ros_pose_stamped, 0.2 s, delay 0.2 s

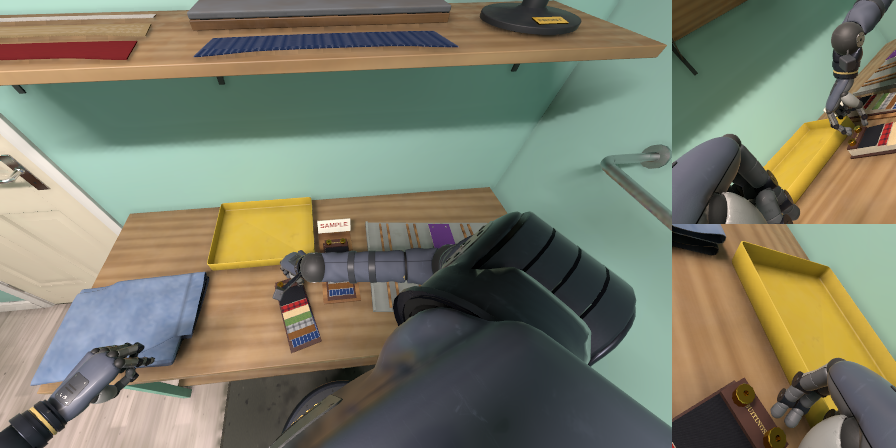R 463 -198 50, 0 -1 -100, 100 2 0, 31, tips 14 24 124, 24 70 125, 6 70 125, -10 40 64, -22 40 57. L 451 176 190, 18 -46 -87, -30 81 -50, 0, tips 21 -44 80, 18 -48 125, 6 -44 75, -10 -40 66, -22 -38 60. Base. Head -42 52. Camera 106 -50 795, 46 -41 -79, -67 -74 0
right_pose: {position: {x: 0.4635, y: -0.1979, z: 0.0503}, orientation: {x: 0.700, y: 0.714, z: -0.005, w: 0.002}}
right_gripper: {position: 0.0314}
right_thumb: {thumb_x: 0.0144, thumb_y: 0.0239, thumb_z: 0.1242}
right_index: {index_x: 0.0239, index_y: 0.0702, index_z: 0.1253}
right_middle: {middle_x: 0.0062, middle_y: 0.0704, middle_z: 0.1250}
right_ring: {ring_x: -0.0098, ring_y: 0.0404, ring_z: 0.0642}
right_little: {little_x: -0.0219, little_y: 0.0399, little_z: 0.0570}
left_pose: {position: {x: 0.4512, y: 0.1762, z: 0.1904}, orientation: {x: -0.173, y: 0.951, z: -0.252, w: 0.048}}
left_gripper: {position: 0.0000}
left_thumb: {thumb_x: 0.0215, thumb_y: -0.0444, thumb_z: 0.0802}
left_index: {index_x: 0.0175, index_y: -0.0479, index_z: 0.1246}
left_middle: {middle_x: 0.0064, middle_y: -0.0438, middle_z: 0.0746}
left_ring: {ring_x: -0.0103, ring_y: -0.0403, ring_z: 0.0660}
left_little: {little_x: -0.0220, little_y: -0.0385, little_z: 0.0601}
base: {forward: 0.0000, left: 0.0000, turn_left: 0.000}
head: {pan: -0.735, tilt: 0.906}

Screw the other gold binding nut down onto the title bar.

right_pose: {position: {x: 0.4638, y: -0.1993, z: 0.0471}, orientation: {x: 0.421, y: 0.907, z: 0.001, w: -0.001}}
right_gripper: {position: 0.0199}
right_thumb: {thumb_x: 0.0153, thumb_y: 0.0301, thumb_z: 0.1242}
right_index: {index_x: 0.0239, index_y: 0.0629, index_z: 0.1254}
right_middle: {middle_x: 0.0062, middle_y: 0.0640, middle_z: 0.1250}
right_ring: {ring_x: -0.0098, ring_y: 0.0403, ring_z: 0.0658}
right_little: {little_x: -0.0210, little_y: 0.0391, little_z: 0.0595}
left_thumb: {thumb_x: 0.0214, thumb_y: -0.0443, thumb_z: 0.0802}
left_index: {index_x: 0.0175, index_y: -0.0480, index_z: 0.1247}
left_middle: {middle_x: 0.0066, middle_y: -0.0437, middle_z: 0.0743}
left_ring: {ring_x: -0.0100, ring_y: -0.0396, ring_z: 0.0667}
left_little: {little_x: -0.0220, little_y: -0.0384, little_z: 0.0601}
base: {forward: -0.0001, left: -0.0002, turn_left: 0.000}
